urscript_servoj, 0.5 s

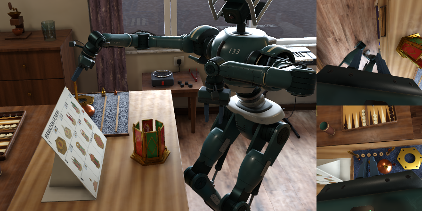R joints 85 58 -70 78 -119 79 -139, 621 -451 237, 53 -22 -82, -39 -92 1, 7. L joints 112 55 -101 129 -75 88 -71, 338 192 197, 0 0 -100, 60 -80 0, 40. Torso joints 345. Base. Camera 1233 1194 880, -49 -76 -42, -83 56 -3
servoj([1.4892, 1.0109, -1.2255, 1.3682, -2.0764, 1.3720, -2.4239]) # right
rq_move(239) # right
servoj([1.9603, 0.9623, -1.7566, 2.2551, -1.3127, 1.5394, -1.2316]) # left
rq_move(162) # left
set_torso([0.345])
set_base([0.000, 0.000, 0.0000])

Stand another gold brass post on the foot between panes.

servoj([1.5108, 0.9919, -1.1860, 1.7180, -1.9589, 1.4540, -2.4379]) # right
rq_move(255) # right
set_base([0.000, 0.000, -0.0001])
